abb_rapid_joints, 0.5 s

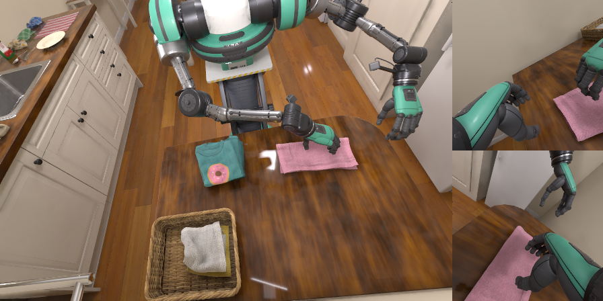R joints 60 -6 -72 69 63 -61 -23, 415 236 847, 0 -1 -100, 5 100 -1, 60, tips 15 9 124, 21 84 126, 4 84 125, -13 85 122, -28 87 109. L joints -27 52 35 111 78 -52 -6, 427 437 901, 15 -25 -96, -99 3 -17, 57, tips 15 -11 124, 21 -82 125, 4 -83 126, -13 -83 121, -28 -85 109. Torso joints 272. Base. Camera 853 16 1556, -56 -13 -82, 7 98 -20
T_ROB_R: MoveAbsJ [60.2,-6.1,-71.7,68.7,63.1,-60.7,-22.9], vmax, fine, tool0;
T_ROB_R: g_MoveTo 59.8;
T_ROB_R: Set_thumb [14.7,9.4,124.4];
T_ROB_R: Set_index [21.3,84.1,125.7];
T_ROB_R: Set_middle [4.0,84.3,125.5];
T_ROB_R: Set_ring [-12.9,84.7,121.7];
T_ROB_R: Set_little [-27.9,86.8,109.2];
T_ROB_L: MoveAbsJ [-26.6,52.1,34.5,110.7,77.7,-52.3,-6.2], vmax, fine, tool0;
T_ROB_L: g_MoveTo 57.1;
T_ROB_L: Set_thumb [14.6,-10.6,124.5];
T_ROB_L: Set_index [20.9,-82.3,125.4];
T_ROB_L: Set_middle [3.6,-83.0,125.5];
T_ROB_L: Set_ring [-12.7,-83.2,121.5];
T_ROB_L: Set_little [-27.5,-85.0,109.1];
Set_torso [272.4];
Set_base [0.0,0.0,0.0];

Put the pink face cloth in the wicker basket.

T_ROB_R: MoveAbsJ [58.2,-6.9,-68.5,69.5,59.6,-63.0,-23.5], vmax, fine, tool0;
T_ROB_R: Set_thumb [14.7,9.2,124.4];
T_ROB_R: Set_index [21.3,84.3,125.7];
T_ROB_R: Set_middle [4.1,83.7,125.5];
T_ROB_R: Set_ring [-12.9,84.4,121.7];
T_ROB_R: Set_little [-27.8,86.8,109.2];
T_ROB_L: MoveAbsJ [-26.8,52.3,36.4,111.8,78.3,-53.5,-5.6], vmax, fine, tool0;
T_ROB_L: g_MoveTo 57.3;
T_ROB_L: Set_thumb [14.6,-10.9,124.5];
T_ROB_L: Set_index [20.9,-82.2,125.4];
T_ROB_L: Set_middle [3.6,-82.6,125.6];
T_ROB_L: Set_ring [-12.7,-83.1,121.5];
T_ROB_L: Set_little [-27.4,-84.8,109.1];
Set_torso [262.6];
